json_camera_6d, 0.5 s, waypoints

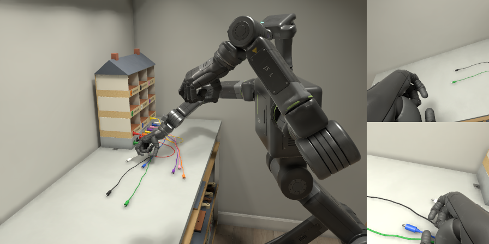R -169 160 1403, -13 96 -24, -97 -7 24, 10, tips 17 29 106, 17 65 107, 6 43 74, -10 40 66, -21 40 59. L 44 -47 828, 1 83 56, 100 0 -2, 10, tips 17 -29 106, 18 -65 108, 6 -43 74, -10 -40 66, -21 -39 59. Base. Camera 602, -1 -95 -30
{"right": {"position": [-0.169, 0.160, 1.403], "rotation": [-0.215, -0.265, -0.940, -0.968, -0.070, 0.241], "gripper": 0.010, "thumb": [0.017, 0.029, 0.106], "index": [0.017, 0.065, 0.107], "middle": [0.006, 0.043, 0.074], "ring": [-0.010, 0.040, 0.066], "little": [-0.021, 0.040, 0.059]}, "left": {"position": [0.044, -0.047, 0.828], "rotation": [0.014, -0.564, 0.826, 1.000, 0.000, -0.017], "gripper": 0.010, "thumb": [0.017, -0.029, 0.106], "index": [0.018, -0.065, 0.108], "middle": [0.006, -0.043, 0.074], "ring": [-0.010, -0.040, 0.066], "little": [-0.021, -0.039, 0.059]}, "base": [0.000, 0.000, 0.000]}

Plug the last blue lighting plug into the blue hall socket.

{"right": {"position": [-0.177, 0.205, 1.384], "rotation": [-0.222, -0.260, -0.940, -0.967, -0.066, 0.246], "gripper": 0.011, "thumb": [0.016, 0.029, 0.106], "index": [0.017, 0.065, 0.107], "middle": [0.006, 0.044, 0.074], "ring": [-0.010, 0.040, 0.066], "little": [-0.022, 0.039, 0.058]}, "left": {"position": [0.043, -0.047, 0.828], "rotation": [0.013, -0.566, 0.825, 1.000, 0.004, -0.013], "gripper": 0.010, "thumb": [0.016, -0.029, 0.106], "index": [0.018, -0.065, 0.108], "middle": [0.006, -0.043, 0.074], "ring": [-0.010, -0.040, 0.065], "little": [-0.021, -0.038, 0.057]}, "base": [0.000, 0.000, 0.001]}
